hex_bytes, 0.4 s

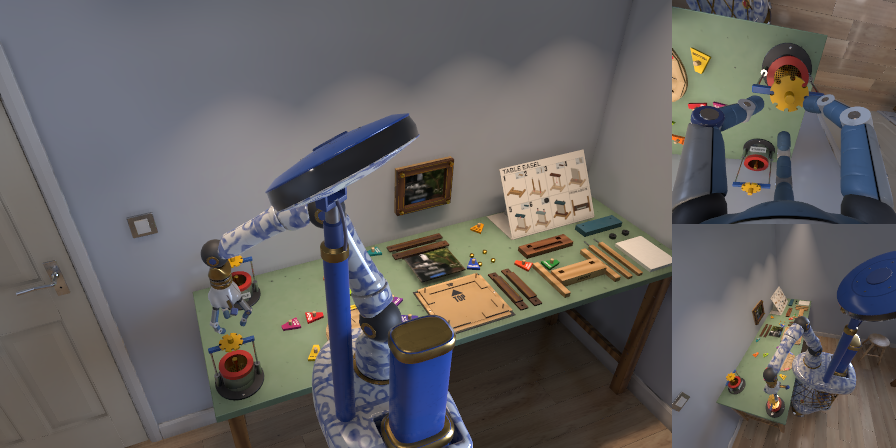R -361 1075 1078, -1 100 0, -100 -1 4, 51, tips 0 -34 147, 29 17 147, -29 17 147. Base. Camera 1337, -3 57 82, 100 5 0

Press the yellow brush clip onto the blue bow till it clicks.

82B7746AB80480780193B800800800800800800800800800800800800
